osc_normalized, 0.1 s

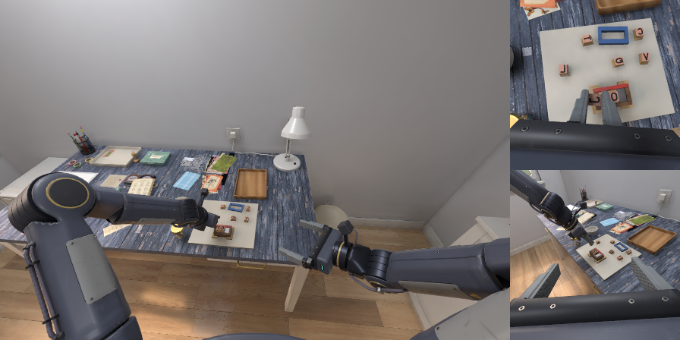R 378 -111 270, 56 76 -33, 79 -61 -6, 110. L 555 182 94, 47 -16 -87, -32 -95 0, 19. Camera 57 1 795, 76 1 -65, 1 -100 0

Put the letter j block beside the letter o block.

[0.000, 0.000, 0.000, 0.000, 0.000, 0.000, -1.00, -0.004, -0.031, -0.001, 0.009, 0.002, -0.167, 1.00]
